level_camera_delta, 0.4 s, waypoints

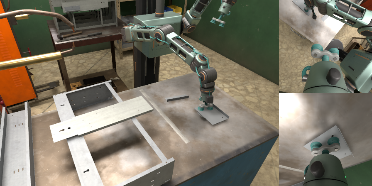R 344 688 805, 9 98 -19, 99 -7 11, 0. L 405 331 1071, -34 93 -15, -76 -18 62, 40. Camera 1492, 0 58 81, 100 0 0

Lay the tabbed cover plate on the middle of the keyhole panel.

R501448499499500499500 L500500501
